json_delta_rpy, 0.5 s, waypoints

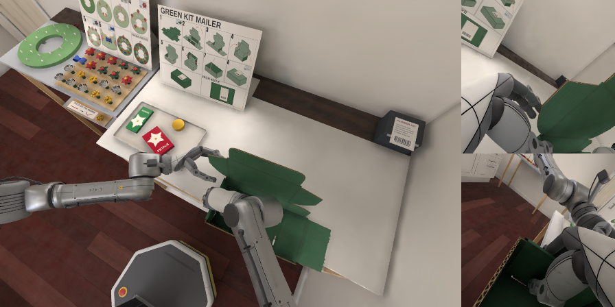R 497 -146 26, -2 18 -98, -6 98 18, 3, tips 17 42 132, 24 61 135, 8 62 134, -11 64 130. L 592 -108 102, -3 -97 -23, -100 1 9, 45, tips 13 -20 135, 25 -81 135, 7 -81 135, -11 -82 131. Base. Camera 427 -275 728, 34 23 -91, 47 -88 -4

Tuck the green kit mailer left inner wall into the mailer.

{"right": {"position": {"x": 9.5, "y": -0.1, "z": -4.9}, "rotation": {"roll": 0.1, "pitch": 0.1, "yaw": -3.4}, "grip": 0.00, "thumb": {"thumb_x": -8.0, "thumb_y": 23.0, "thumb_z": -9.0}, "index": {"index_x": -2.0, "index_y": -16.0, "index_z": -6.9}, "middle": {"middle_x": -1.7, "middle_y": -12.6, "middle_z": -6.8}, "ring": {"ring_x": 0.1, "ring_y": -2.8, "ring_z": -0.7}}, "left": {"position": {"x": 11.5, "y": -6.8, "z": 0.0}, "rotation": {"roll": 0.0, "pitch": 0.0, "yaw": -3.5}, "thumb": {"thumb_x": -0.1, "thumb_y": -0.1, "thumb_z": 0.0}, "index": {"index_x": 0.0, "index_y": -0.2, "index_z": 0.0}, "middle": {"middle_x": 0.0, "middle_y": -0.1, "middle_z": 0.0}, "ring": {"ring_x": 0.0, "ring_y": 0.8, "ring_z": 0.0}}, "base": {"forward": 0.0, "left": -0.1, "turn_left": 0.0}}
